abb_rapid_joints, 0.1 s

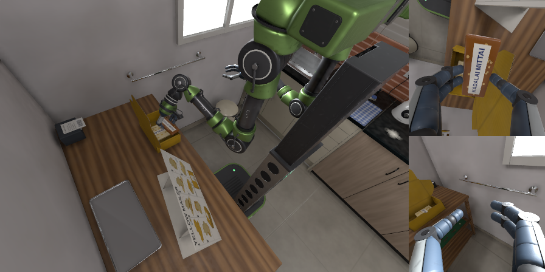R joints 11 -15 112 76 -90 20, 492 -94 1126, 77 56 -31, 59 -81 0, 50, tips 0 -34 145, 12 33 147, -12 33 146. L joints 19 -10 127 -44 -102 -111, 356 402 1084, 5 8 -100, -21 98 7, 45, tips 0 31 145, 12 -31 146, -12 -32 147. Torso joints 816. Base. Camera -188 662 1834, 42 -41 -81, -58 -81 11
T_ROB_R: MoveAbsJ [11.2,-14.6,112.5,76.3,-90.5,19.6], vmax, fine, tool0;
T_ROB_R: g_MoveTo 49.7;
T_ROB_R: Set_thumb [0.0,-34.0,145.4];
T_ROB_R: Set_index [11.5,32.7,146.8];
T_ROB_R: Set_middle [-11.5,32.8,146.3];
T_ROB_L: MoveAbsJ [18.8,-10.2,126.8,-44.1,-101.8,-110.6], vmax, fine, tool0;
T_ROB_L: g_MoveTo 45.3;
T_ROB_L: Set_thumb [0.0,31.1,145.2];
T_ROB_L: Set_index [11.5,-30.6,146.3];
T_ROB_L: Set_middle [-11.5,-32.0,146.8];
Set_torso [816.1];
Set_base [0.0,0.0,0.0];

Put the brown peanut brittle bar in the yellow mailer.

T_ROB_R: Set_thumb [0.0,-34.1,145.4];
T_ROB_R: Set_index [11.5,33.0,146.8];
T_ROB_L: MoveAbsJ [15.3,-6.5,114.6,-40.9,-93.7,-105.1], vmax, fine, tool0;
T_ROB_L: g_MoveTo 30.6;
T_ROB_L: Set_thumb [0.0,20.3,142.8];
T_ROB_L: Set_index [11.5,-21.0,144.4];
T_ROB_L: Set_middle [-11.5,-22.7,145.0];
